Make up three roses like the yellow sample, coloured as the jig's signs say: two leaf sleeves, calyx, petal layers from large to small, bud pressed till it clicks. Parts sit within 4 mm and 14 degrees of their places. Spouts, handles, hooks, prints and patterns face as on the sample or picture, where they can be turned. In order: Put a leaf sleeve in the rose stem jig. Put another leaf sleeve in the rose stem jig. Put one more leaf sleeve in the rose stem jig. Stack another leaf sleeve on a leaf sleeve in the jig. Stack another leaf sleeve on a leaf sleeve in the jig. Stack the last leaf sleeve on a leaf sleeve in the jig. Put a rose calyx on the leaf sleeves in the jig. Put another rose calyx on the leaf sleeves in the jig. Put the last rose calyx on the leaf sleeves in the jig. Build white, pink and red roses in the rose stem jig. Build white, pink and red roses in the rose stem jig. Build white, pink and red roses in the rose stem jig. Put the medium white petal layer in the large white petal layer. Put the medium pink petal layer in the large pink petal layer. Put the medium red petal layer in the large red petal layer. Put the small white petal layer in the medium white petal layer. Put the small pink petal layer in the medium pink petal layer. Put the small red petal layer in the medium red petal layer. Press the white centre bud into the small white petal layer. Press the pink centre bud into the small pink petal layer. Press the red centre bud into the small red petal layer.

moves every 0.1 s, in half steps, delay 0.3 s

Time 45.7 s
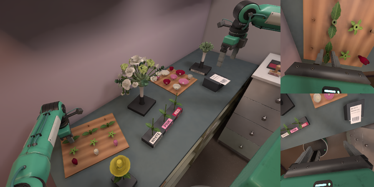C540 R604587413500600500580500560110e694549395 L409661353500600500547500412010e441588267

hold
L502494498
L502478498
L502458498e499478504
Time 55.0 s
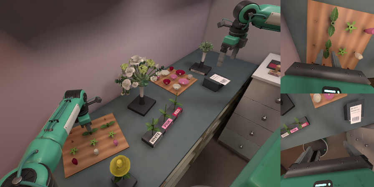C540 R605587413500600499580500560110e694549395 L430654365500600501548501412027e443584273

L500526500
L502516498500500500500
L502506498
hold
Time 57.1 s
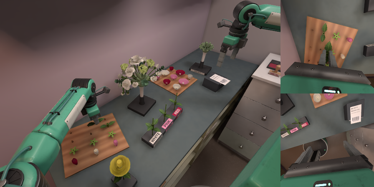C540 R605587413500600499580500560110e694549395 L448636363500600500553500416010e442573270

L603458484498488498500
L603460488500490498500
L604464494500490500500
L605464498500490500500
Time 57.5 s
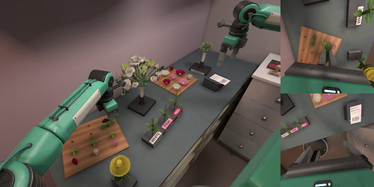C540 R604587413500600499580500560110e694549395 L469625360500600500561500420010e444567271

L606470503500490498500e527472554
L605472512500490498500e532470560
L605476524500490498500e540476573
L603482534500490498500e547480580
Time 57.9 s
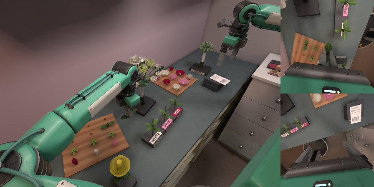C540 R605587413500600499580500560110e694549395 L492618359500600500566501425010e448562279

L596490545500488500500e554484585
L590500555500488500500e558492586
L576512561500490498500e557504580
L560526561500494498500e554512570
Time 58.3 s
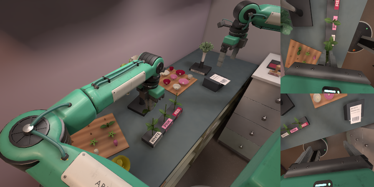C540 R605587413500600499580500560110e694549395 L514614366500600500572500431010e457556296

L540532548502496500500e539520553
L521532527e521520531
L506522509
L498508500
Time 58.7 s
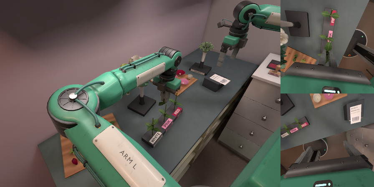C540 R605587413500600499580500560110e694549395 L529618379500600499576499435010e469558311

L500500498
hold
hold
L500500498500498500500
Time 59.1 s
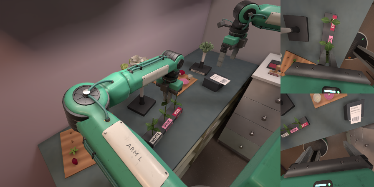C540 R605587413500600500580500560110e694549395 L531622382500600500577500436010e469559312

L498502498500496500500
L498506498
L500508498
L499508496
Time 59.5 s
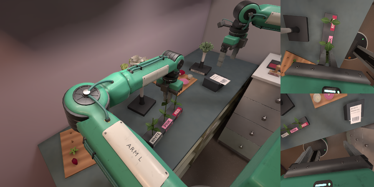C540 R605587413500600499580500560110e694549395 L531622382500600500577500437010e469560312

L499508496
L499510496
L500510498
L502510498
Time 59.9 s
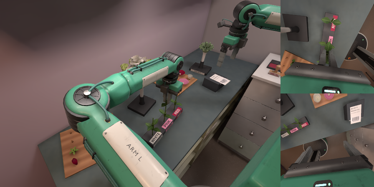C540 R605587413500600499580500560110e694549395 L531624382500600500578500437010e469561313

L502508498
L502506498
hold
hold
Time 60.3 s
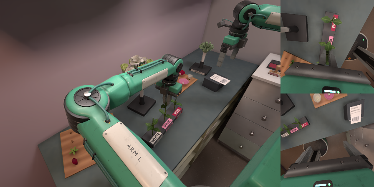C540 R605587413500600499580500560110e694549395 L530626382500600500578500437010e469562313

hold
L502514498
L502532498
L500540498
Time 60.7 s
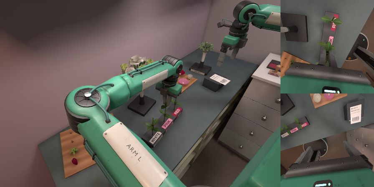C540 R605587413500600499580500560110e694549395 L530627382500600500578500437010e469562313

L500540498
L500538498e501518506
L500532498
L502518498
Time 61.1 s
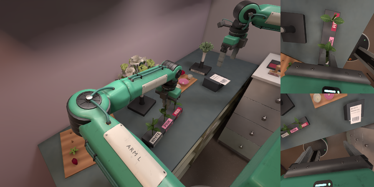C540 R605587413500600499580500560110e694549395 L530635382500600500578500437010e469567314

L500508498500500500517
hold
hold
hold
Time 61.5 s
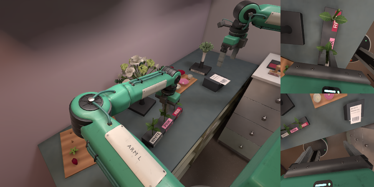C540 R605587413500600499580500560110e694549395 L530640382500600500578500437021e469569315

L499494496
L500474498
L500450498
L499428496
L497418492e500456486
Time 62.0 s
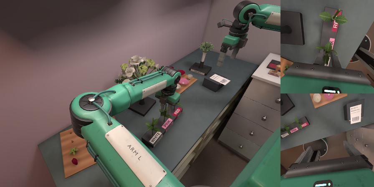C540 R605587413500600499580500560110e694549395 L530639382500600500578500437027e469568314

L481422469500502500500
L461436443500506500500
L438460431500510500500
L424480431500512500500e443496422
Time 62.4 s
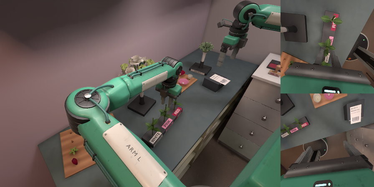C540 R605587413500600499580500560110e694549395 L530624381500600500578500437027e467559310

L414500441500512500500e445510422
L406512456500512500500e450520427
L400522471498514500500e457528436
L400528485498514500500e465532447
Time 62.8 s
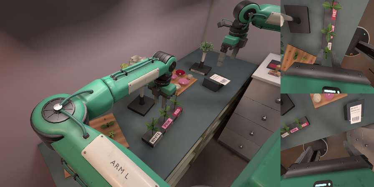C540 R604587413500600499580500560110e694549395 L516617367500600500573500431027e456558293

L401534500500512500500e473534458
L400536510500512500500e481530471
L404542517500512502500e487530484
L409544525500512502500e493528497
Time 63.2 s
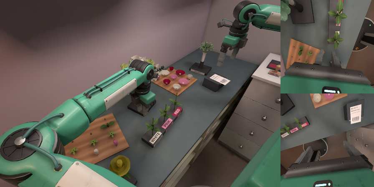C540 R605587413500600499580500560110e694549395 L495622362501600500566499425027e448565281

L412548530502512500500
L414550534502514500500
L419554535500514502500
L422558535500512502500
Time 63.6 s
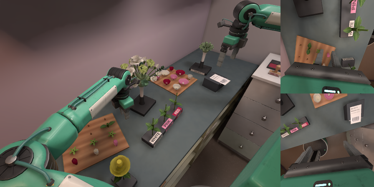C540 R605587413500600500580500560110e694549395 L475632366501600499558499419027e446571279

L436560530502510502500e508530525
L449558524502508502500
L470548515
L487534506
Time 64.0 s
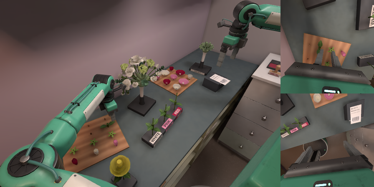C540 R605587413500600500580500560110e694549395 L457644374501600499550499414027e446578283

L498516500
hold
hold
hold
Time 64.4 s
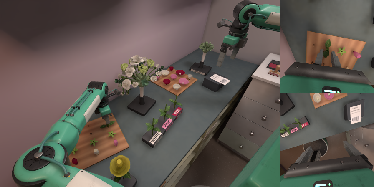C540 R605587413500600500580500560110e694549395 L451654376500600499548499412027e447583285

hold
hold
L500514498
L498530498502502500500
L498534498
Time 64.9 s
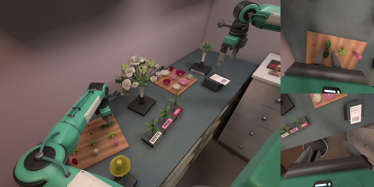C540 R605587413500600499580500560110e694549395 L452654376500600500548500412027e447583285

L500526498
L502514500
L502506498
hold
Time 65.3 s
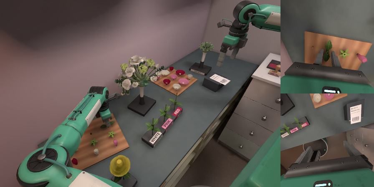C540 R605587413500600499580500560110e694549395 L451660377500600500547500412027e447586285

hold
L500498498500500500482
hold
hold
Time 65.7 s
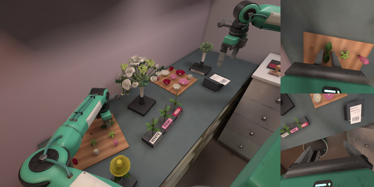C540 R605587413500600499580500560110e694549395 L451661377500600500547500412027e447587285

hold
L500496498
L500478498500500500497
L502458498e500480502
Re498490500 L504440497e500468500
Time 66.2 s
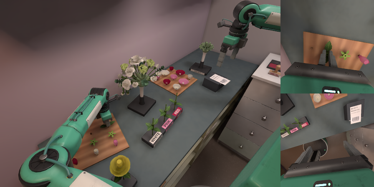C540 R605587413500600499580500560110e694549395 L451661377500600500547500412011e447587285

Re496502503 L509428494e500464498
L526418488500496500500e499464492
L544408483500492500500e498460486
L561414476500492500500e500456490
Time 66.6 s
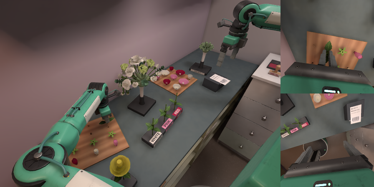C540 R605587413500600500580500560110e694549395 L452650376500600500547500412010e447580284

L574424470500492500500
L586434468500490498500
L590442469498490498500
L595452471498490498500
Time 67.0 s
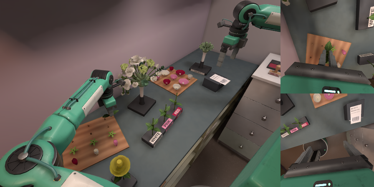C540 R605587413500600499580500560110e694549395 L465632372500600501552501415010e446571281

L599456472500490500500e512468514
L603462475500490500500e515466520
L604466481500490498500e521472533
L608472491500492498500e527476544
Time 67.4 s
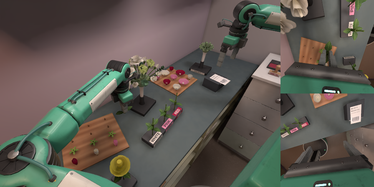C540 R605587413500600499580500560110e694549395 L485621367500600500559500419010e448565281

L607474499500492498500e535476553
L607478509500490498500e542476562
L604482520500490500500e550480571
L601488535500490500500e559486580
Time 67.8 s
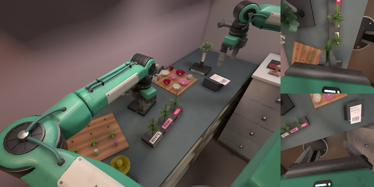C540 R605587413500600499580500560110e694549395 L508615365500600501564500423010e453558290

L595494550500490498500e565492581
L585500563500490498500e571496580
L577506575500492500500e575504579
L566512583502492500500e577512575
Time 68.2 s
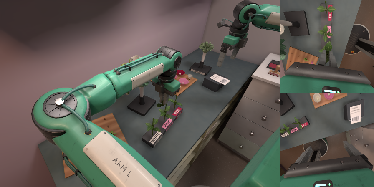C540 R605587413500600499580500560110e694549395 L529612373500600500570500429010e466554306

L555518589502490498500e576520569
L538524585502492498500
L526530575502494500500
L514530550
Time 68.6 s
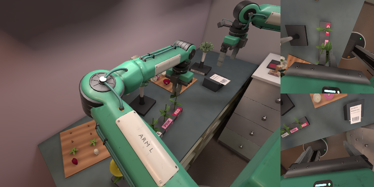C540 R605587413500600499580500560110e694549395 L544615391500600500575500434010e482556322

L504526528
L498514511
hold
hold
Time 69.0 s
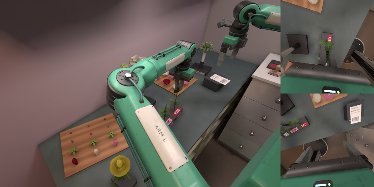C540 R605587413500600499580500560110e694549395 L548621403500600500576500436010e491561329

hold
hold
L499502496500498500500
L499504496500496500500
L499506496500496500500
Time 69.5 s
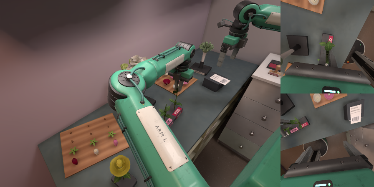C540 R605587413500600499580500560110e694549395 L548622404500600500576500436010e491562330

L499506496
L500508498
L500508498
L500508498
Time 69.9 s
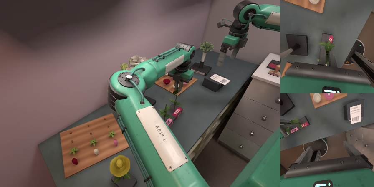C540 R605587413500600499580500560110e694549395 L548623403500600500578500437010e491562330

L499508496
L499508496
L500508498
L500504498
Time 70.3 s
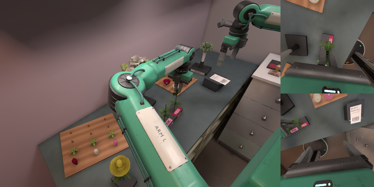C540 R605587413500600499580500560110e694549395 L548625404500600500578500437010e491564330

hold
hold
L500514498e505504503
L500532498
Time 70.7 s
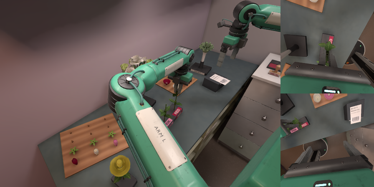C540 R605587413500600499580500560110e694549395 L548627404500600500578500437010e491564330

L500540498
L500540498
L500538498
L499532496
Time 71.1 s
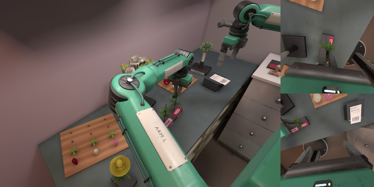C540 R605587413500600499580500560110e694549395 L548632404500600500578500437010e491567331

L499518496
L500506498500500500517
L500500498
hold
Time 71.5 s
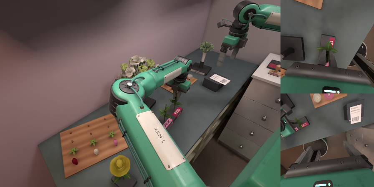C540 R605587413500600499580500560110e694549395 L548639404500600500578500437010e490571331

hold
L499494496
L499472496
L500448498e506474499
L499426496e508460497
